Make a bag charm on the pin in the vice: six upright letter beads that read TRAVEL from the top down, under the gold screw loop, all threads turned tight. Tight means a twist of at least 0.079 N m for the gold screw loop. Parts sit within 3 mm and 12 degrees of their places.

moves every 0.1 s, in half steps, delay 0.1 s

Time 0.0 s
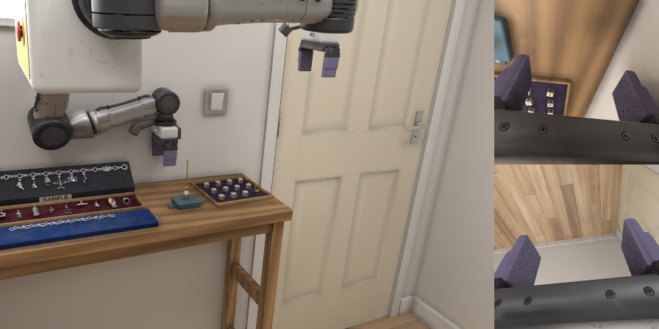C519 R549540562500600500453500588094e538498481 L447620598500600500453500589094e375589562

hold
R499506496 L510500505503500494500
R496516490498502504500 L524498511506500486500
R492534480498508510500 L521498505506502486500
R488554470498512513500 L505498490503504492500
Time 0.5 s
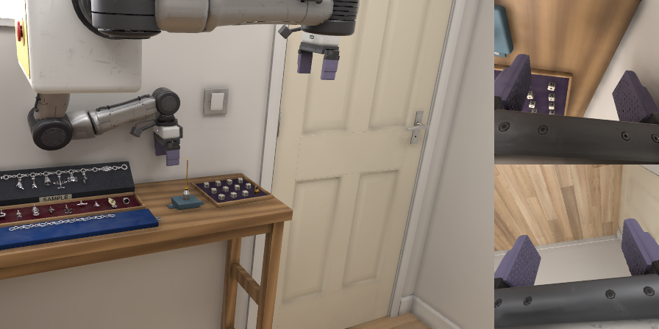C519 R549542560498600499454500589094e538499480 L450619599506600503454501589094e375589562

R483572458497514517500 L488496467497506497500
R480584453497514520500 L478492444494510500500
R480586450497516520500 L472490427494514500500
R479588448495516521500 L469488414494518500500
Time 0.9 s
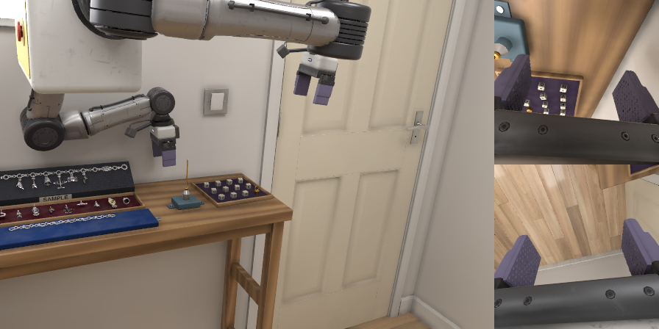C519 R545560550484599498466496594094e543512470 L446618589509600500460503592094e369588557

R479588448495516521500 L466488408493520501500
R480588450497518520500 L464488410493520501500
R482586451497518520500 L466488414493518501500
R480586450497516523500 L470488424494516500500
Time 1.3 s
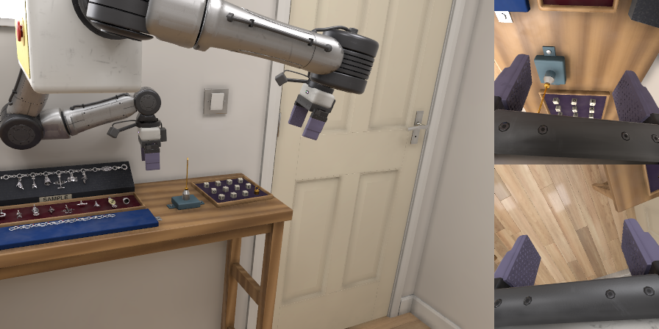C519 R541579540469595498479495598094e544525460 L439615570508600494474508596094e359585549

R480586450497516523500 L478492441494512500500
R482586451497516520500 L486496461494508500500
R482584451497516520500 L493498481497504500500
R482586451495518521500 L497498494
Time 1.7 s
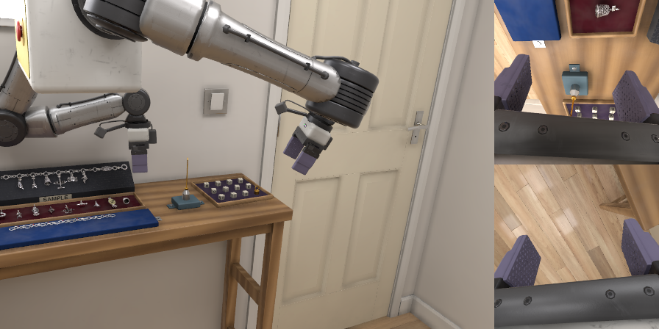C519 R537595530456590500490495599094e543534453 L436614561507599491480511597094e355583545

R480586453495518521500
R480586453497516520500
R482582454497516520500
R484574457497514517500
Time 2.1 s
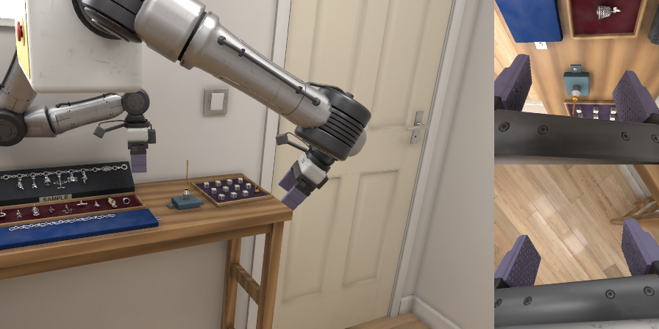C519 R533613520443582504503498600094e539546445 L435614561507599491480510597094e354583545

R488556467498510513500
R491536479500508508500
R496518490498504504500
R499508496
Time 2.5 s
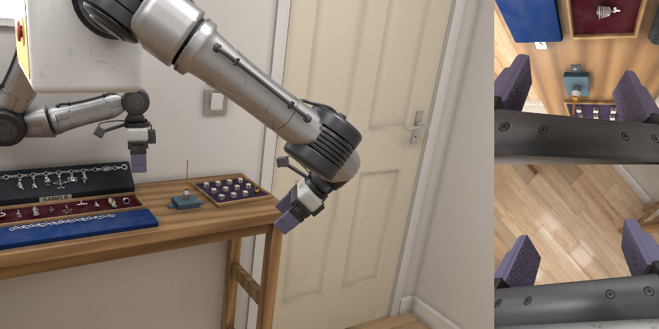C519 R530624514436577507511500599094e536554441 L435614561507599491480510597094e354583545

hold
R500500500500500500500
hold
B501500503
B503500511
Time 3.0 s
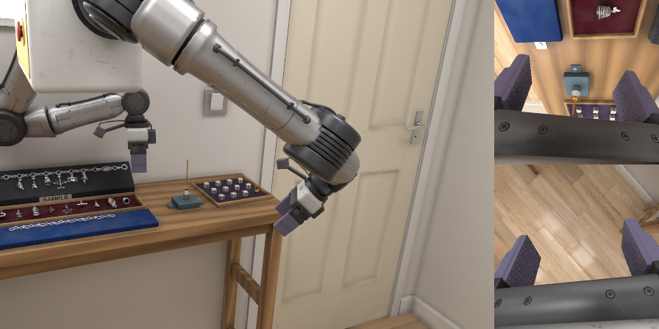C519 R530625513436577507510500599094e535554441 L435614561507599491480510597094e354583545

B506500521
B509500532
B512499543
B515499552
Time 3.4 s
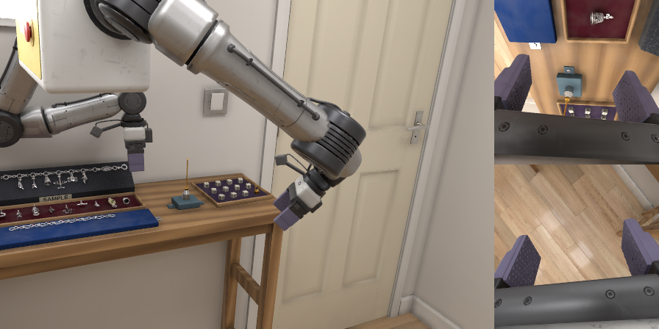C519 R530625523436577502503500600094e539554448 L432614563508599491473510596094e353583542

B518499560
B520497567
B521495573
B523495577
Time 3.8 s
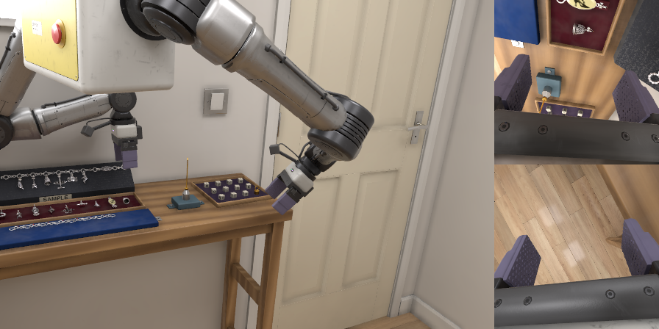C519 R528625545436577490485500599094e550554472 L424614567510599493456510589094e350583533

B524494580
B523491581
B522489581
B522489579
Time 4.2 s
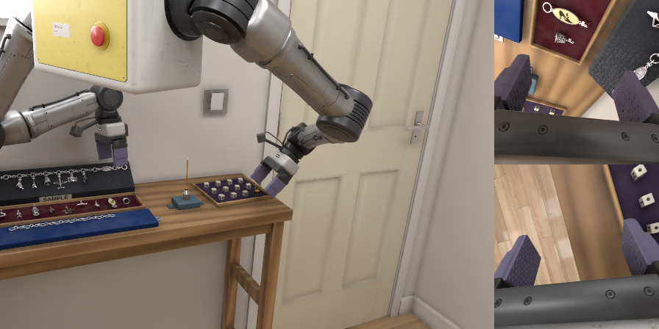C519 R519625574441577473459500591094e560554514 L413614567511599496434511574094e351583513

B520489575
B518488570
B515489564
B513489557
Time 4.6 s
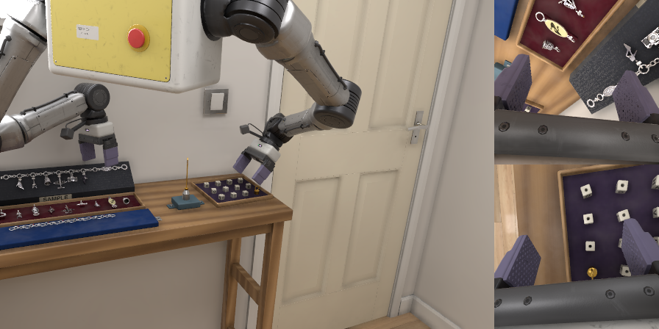C519 R508625593448577462441500581094e560554543 L406614564512599498420511559094e356583498

B510490549
B508492539
B506495529
B503496518
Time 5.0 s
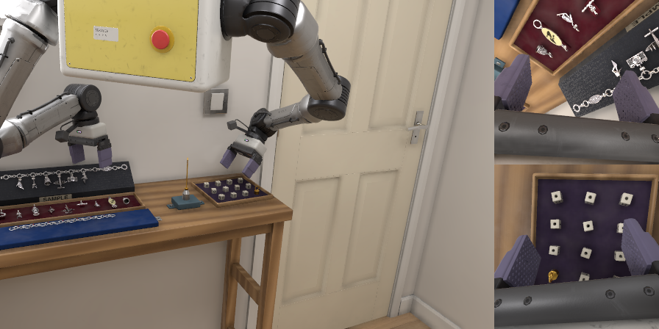C519 R501625601453577456432500573094e559554556 L403614561512599499414511549094e360583491

hold
hold
hold
hold
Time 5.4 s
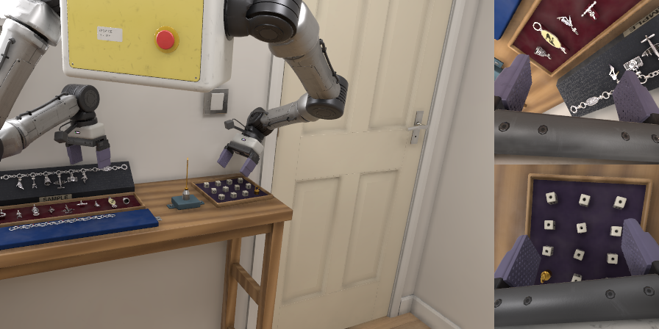C519 R499625603454577455431500572094e558554560 L402614560512599500413510547094e362583488

hold
R501490499500500500490
R500476500500500500464
R501464501
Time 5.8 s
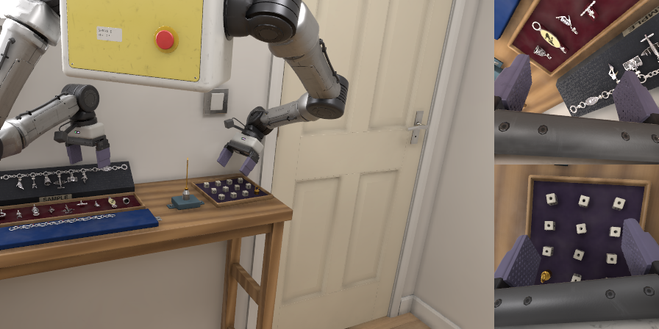C519 R499623603454577455430500572094e558554560 L402614560512599500413510547094e362583488

R501466501
R500492503
R499524501
R499536499
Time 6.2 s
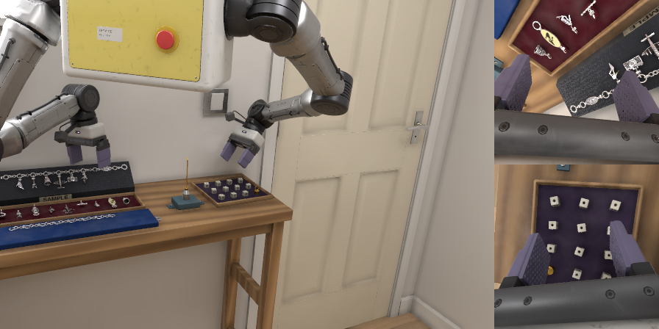C519 R500619603454577455431500572065e561551560 L402614561512599500413510547094e362583488

R500530497
R501516501
hold
hold
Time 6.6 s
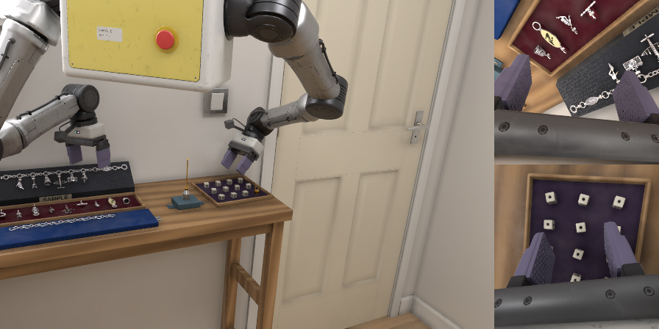C519 R499625603454577455431500572058e558554560 L402614560512599500413510547094e362583488

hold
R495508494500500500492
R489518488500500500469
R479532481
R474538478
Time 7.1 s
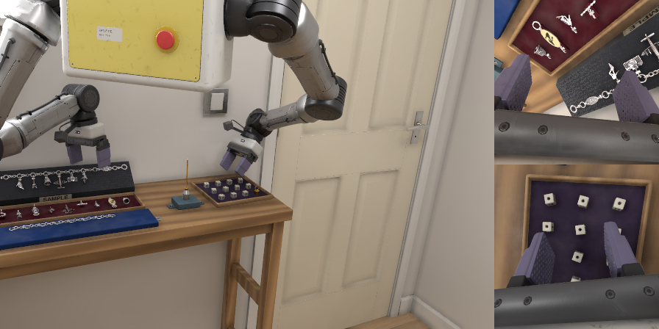C519 R498627601454577455431500572055e556556559 L402614560512599500413510547094e362583488

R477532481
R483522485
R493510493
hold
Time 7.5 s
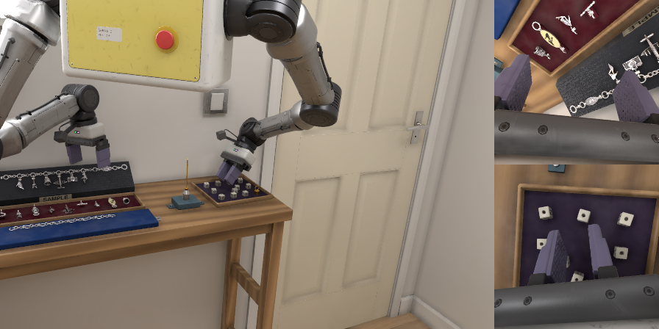C519 R493633598454577455431500572027e554559558 L402614560512599500413510547094e362583488

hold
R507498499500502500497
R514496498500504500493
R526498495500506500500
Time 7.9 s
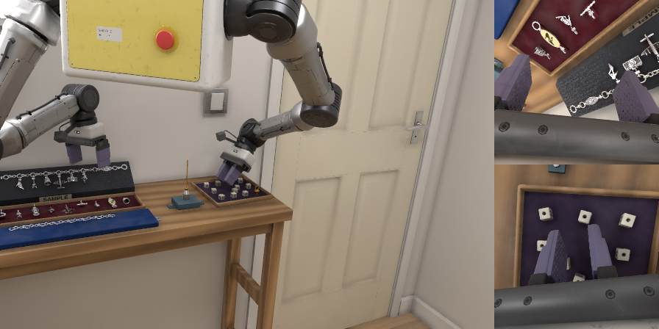C519 R494633597453577456431500573027e555559558 L402614560512599500413510547094e362583488

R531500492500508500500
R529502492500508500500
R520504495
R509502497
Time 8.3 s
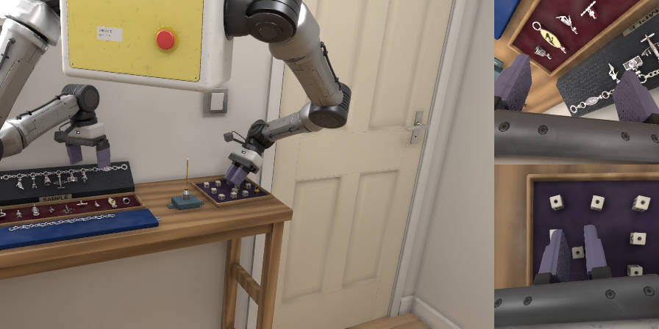C519 R500633596451577458435500576020e560558555 L402614560512599500413511547094e362583488

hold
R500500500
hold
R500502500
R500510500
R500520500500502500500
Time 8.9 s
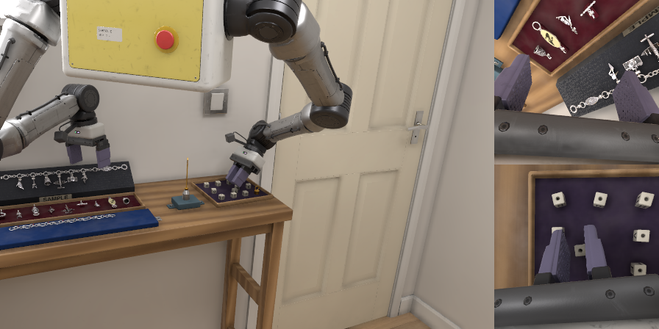C519 R501633596451577458435500576020e560559554 L402614560512599500413510547094e362583488

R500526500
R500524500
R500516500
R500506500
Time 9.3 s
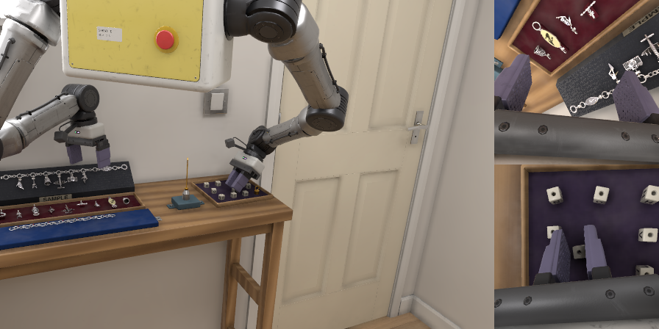C519 R501638596451577459436500577020e558561554 L402614560512599500413510547094e362583488

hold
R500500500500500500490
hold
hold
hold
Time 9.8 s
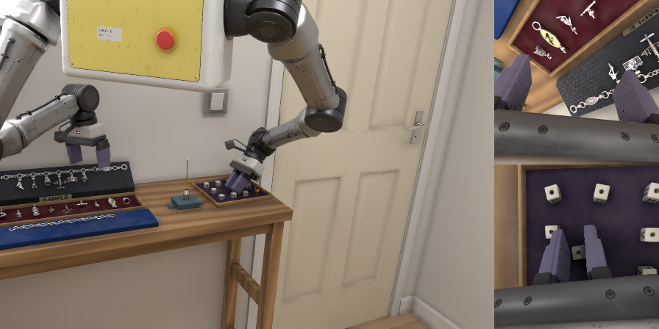C519 R501639596451577459436500577020e557561554 L402614560512599500413510547094e362583488

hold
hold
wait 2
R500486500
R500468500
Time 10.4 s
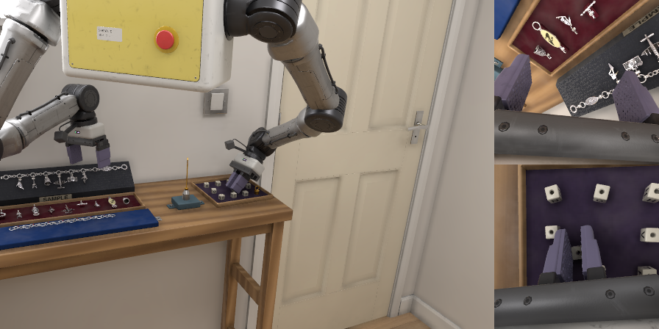C519 R501639596451577459436500577014e557561554 L402614560512599500413510547094e362583488

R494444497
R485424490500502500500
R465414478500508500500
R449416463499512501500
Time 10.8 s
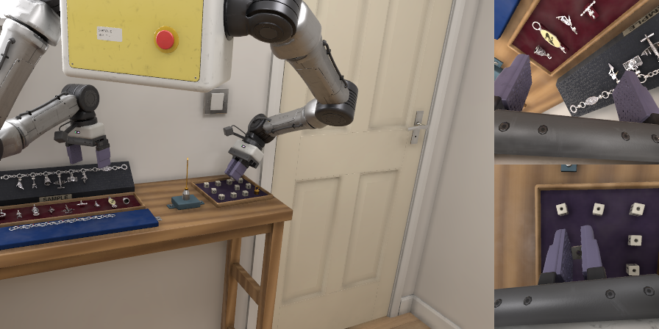C519 R498626594451577460437500577014e564556553 L402614561512599500413511547094e362583488

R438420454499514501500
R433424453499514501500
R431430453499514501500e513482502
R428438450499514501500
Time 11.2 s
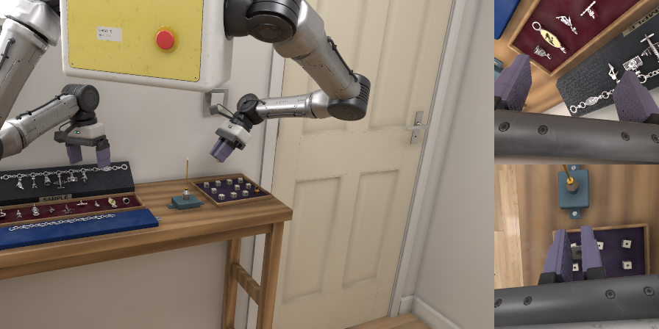C519 R485609585447577465445500584014e570552551 L402614560512599500413511547094e362583488

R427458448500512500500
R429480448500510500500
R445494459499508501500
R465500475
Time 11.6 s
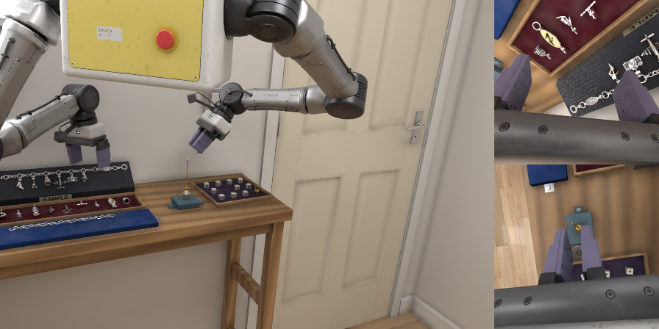C519 R469601573444577469453500588014e568552553 L402614560512599500413510547094e362583488

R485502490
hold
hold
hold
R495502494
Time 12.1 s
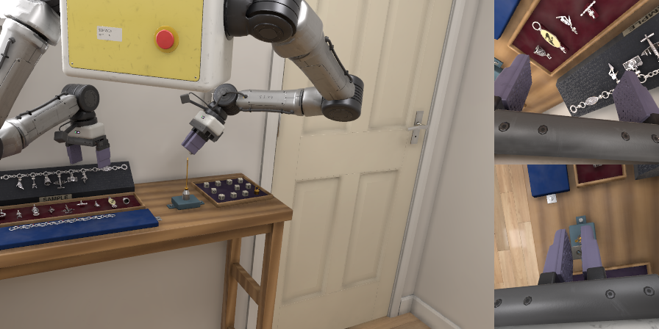C519 R467601572443576469453500588014e567553553 L402614560512599500413510547094e362583488

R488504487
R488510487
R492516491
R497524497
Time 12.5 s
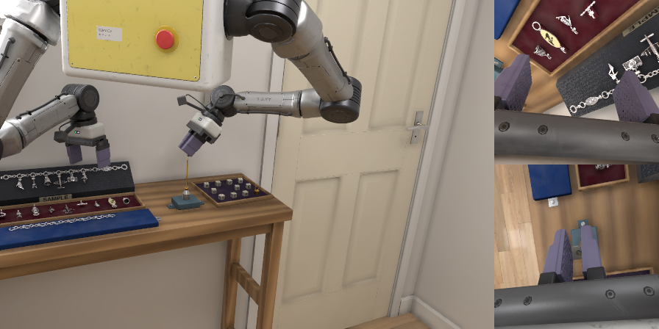C519 R465603570443576469453500588014e566554553 L402614560512599500413510547094e362583488

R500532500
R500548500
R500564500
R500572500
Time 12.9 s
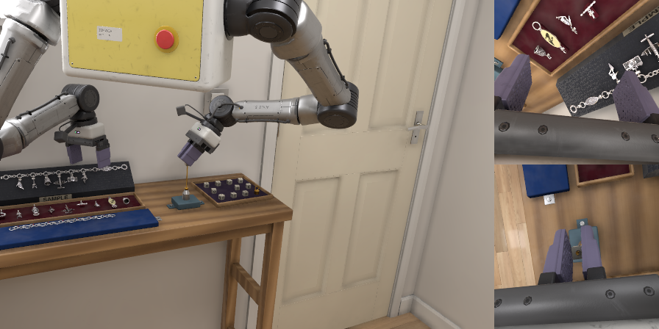C519 R465611570443576469453500588014e564557551 L402614560512599500413510547094e362583488

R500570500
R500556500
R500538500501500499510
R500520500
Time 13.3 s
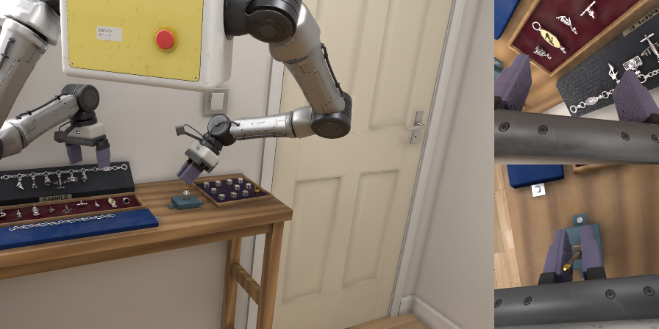C519 R465625569443576469453501588014e561563549 L402614560512599500413510547094e362583488

hold
hold
hold
hold
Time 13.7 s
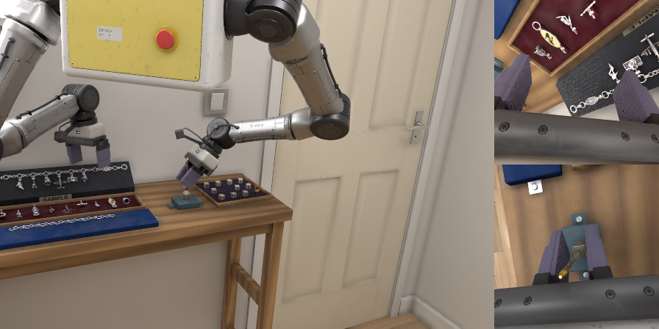C519 R465626569444577470453500588024e560564548 L402614560512599500413510547094e362583488

hold
hold
R501488501
R501472501
R503446503
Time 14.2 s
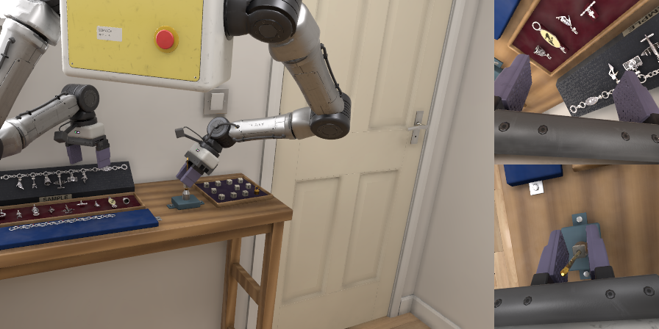C519 R465625570444577470453500588024e560564549 L402614560512599500413510547094e362583488

R503424503500500500503
R506408503e526458519
R507408504e526456519
R517428512499502501500e525462512
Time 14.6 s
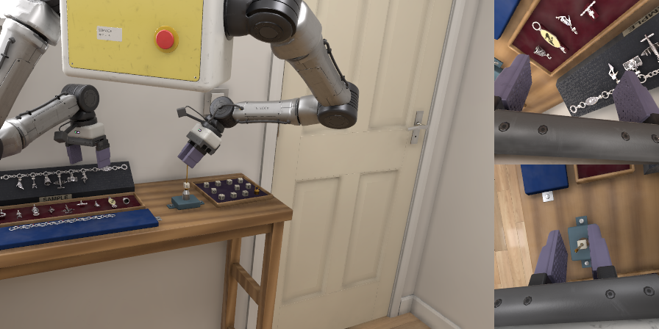C519 R466608570444577470453500588027e565558551 L402614560512599500413511547094e362583488

R529456525
R548488542500504500500
R565512557500506500500
R573532563500508500500
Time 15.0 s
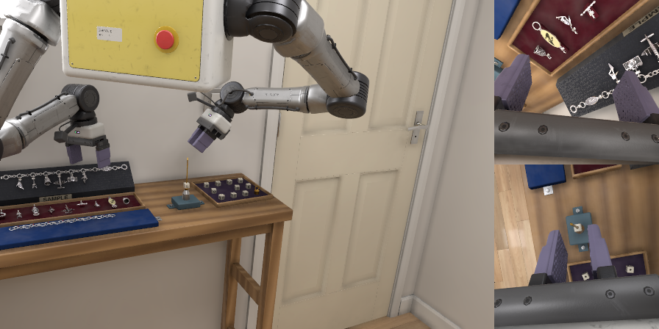C519 R474601577443577471455500589027e570551552 L402614561512599500413510547094e362583488

R573544563500508500500
R570552560500506500500
R570554560500506500500
R570556560500508500500
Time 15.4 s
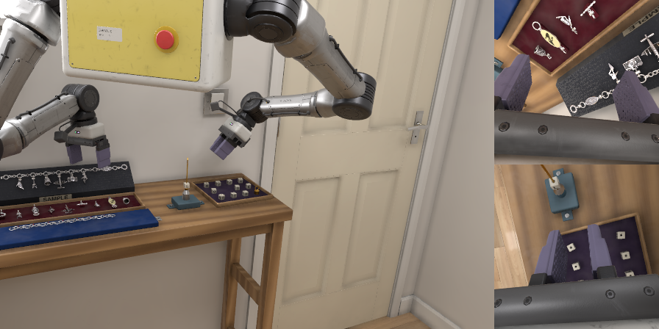C519 R489610590441576474460500592027e573551549 L402614560512599500413510547094e362583488

R569556561500508500500
R568556560500508500500
R566556559501508499500
R555554547501506499500
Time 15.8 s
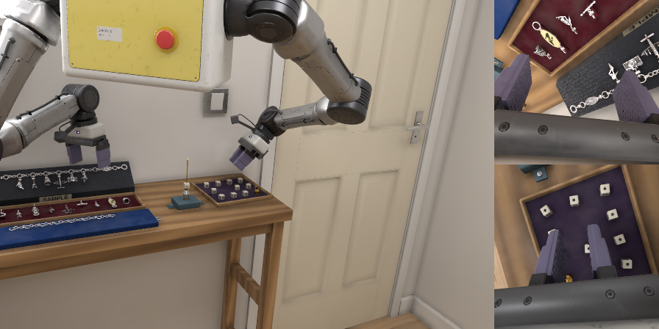C519 R504622603439576477465500594027e571554549 L402614560512599500413510547094e362583488

R540552534501504499500
R521544519
R507532507
R500516500
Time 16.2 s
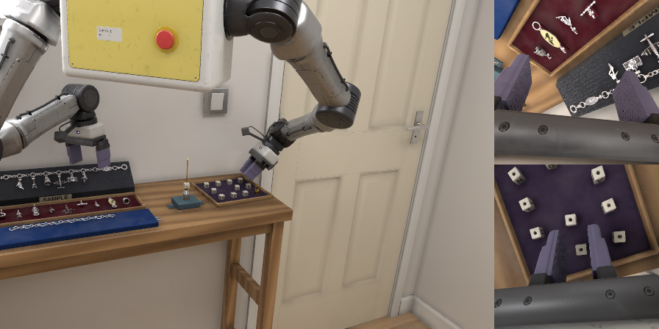C519 R511632610439576479468500595027e564557551 L402614560512599500413510547094e362583488

hold
R500500500
hold
R500502500
R500510500
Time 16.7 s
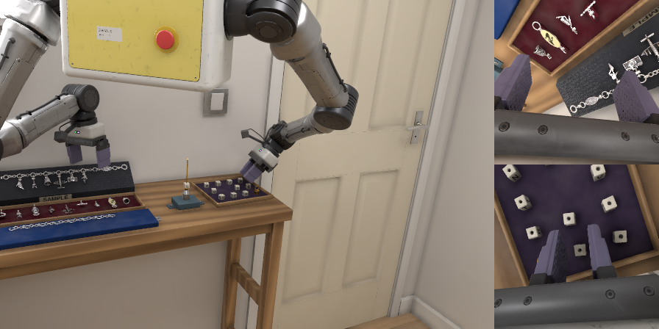C519 R511633610439577479468500595027e563558552 L402614560512599500413510547094e362583488

R500520500500502500500
R499526501
R500524500
R500514500
